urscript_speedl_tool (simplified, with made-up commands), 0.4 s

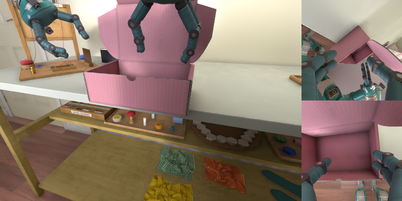R 26 33 323, 2 92 38, 94 11 -32, 84, tips 0 -51 145, 12 50 146, -12 50 146. L -216 26 428, 74 64 -20, 61 -51 61, 60, tips 0 39 145, 12 -38 147, -12 -38 147. Base. Head 17 25. Camera 936, 0 43 90, 100 0 0

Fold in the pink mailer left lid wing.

right: speedl(in_tool([0.012, -0.077, 0.146, -0.20, 0.16, -0.35]), a=5)
right: rq_move(85)
right: set_thumb([0.000, 0.000, 0.000])
right: set_index([0.000, 0.000, 0.000])
right: set_middle([0.000, 0.000, 0.000])
left: speedl(in_tool([0.048, 0.053, 0.016, -0.10, -0.36, -0.62]), a=5)
left: rq_move(133)
left: set_thumb([0.000, 0.000, 0.000])
left: set_index([0.000, 0.000, 0.000])
left: set_middle([0.000, 0.000, 0.000])
set_base([0.000, 0.000, 0.000])
set_head([0.00, 0.00])
